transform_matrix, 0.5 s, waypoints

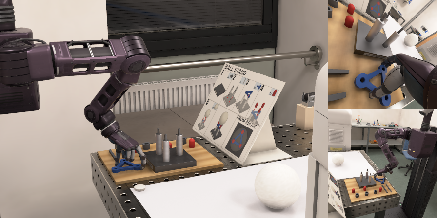R 383 -17 25, 0 0 -100, 80 -60 0, 74, tips 13 -4 104, 20 82 105, 5 83 105, -8 34 52, -17 33 47. Base. Camera 38 -1380 596, 31 91 -27, 94 -33 -3
matrix: 0.602 0.798 0.000 0.383 0.798 -0.602 0.001 -0.017 0.001 0.000 -1.000 0.025; gripper: 0.074; thumb: 0.013 -0.004 0.104; index: 0.020 0.082 0.105; middle: 0.005 0.083 0.105; ring: -0.008 0.034 0.052; little: -0.017 0.033 0.047
base: 0.000 0.000 0.000

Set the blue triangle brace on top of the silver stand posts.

matrix: 0.538 0.843 0.000 0.391 0.843 -0.538 0.002 -0.017 0.002 -0.001 -1.000 0.073; gripper: 0.059; thumb: 0.013 0.007 0.106; index: 0.019 0.077 0.106; middle: 0.006 0.077 0.105; ring: -0.009 0.034 0.049; little: -0.017 0.033 0.045
